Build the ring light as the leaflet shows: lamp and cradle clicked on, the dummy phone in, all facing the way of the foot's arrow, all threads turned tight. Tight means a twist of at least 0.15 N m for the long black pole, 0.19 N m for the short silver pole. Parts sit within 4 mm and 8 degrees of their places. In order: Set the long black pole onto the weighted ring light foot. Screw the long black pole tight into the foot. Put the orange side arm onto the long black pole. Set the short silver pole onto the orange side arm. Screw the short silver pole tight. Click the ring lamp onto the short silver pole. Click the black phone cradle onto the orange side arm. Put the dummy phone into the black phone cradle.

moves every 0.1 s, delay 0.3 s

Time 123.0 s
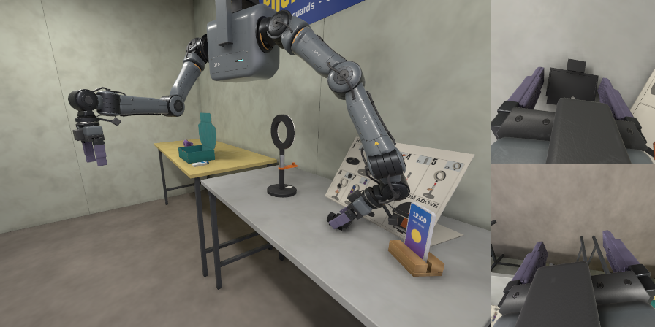C514 R364546446500600500421500562094e414497522 L578600428449573545566500575091e581483438

L500500500500500500460
L501500500500500500460
L500500500500500500460
L499500500500500500490
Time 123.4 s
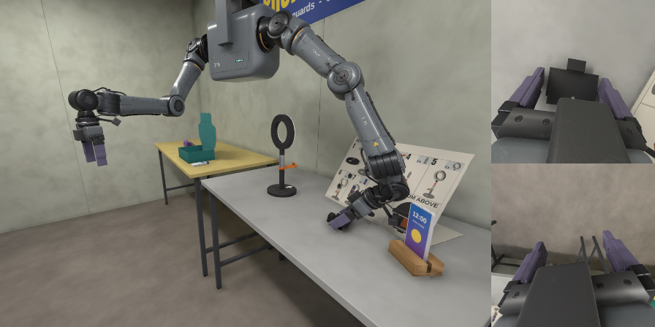C514 R364546446500600500421500562094e414497522 L578600428449573545566500575084e580484438

L500500500500500500490
L500500500500500500490
hold
hold
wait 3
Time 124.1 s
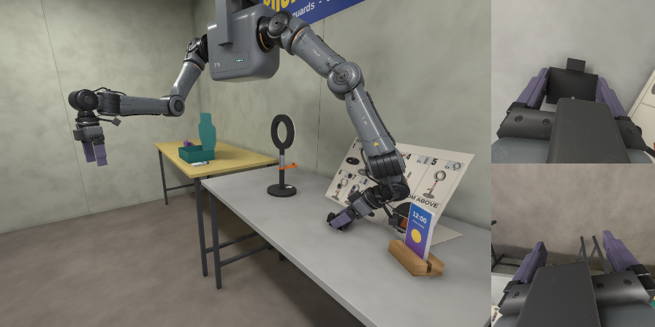C514 R364546446500600500421500562094e414497522 L578600428449573545566500575078e580484438

L501479501500499500500
L502460503499499499500
L509461502495501495500
L508474506492501491500
L506480508490500490500
L507481507489500490500
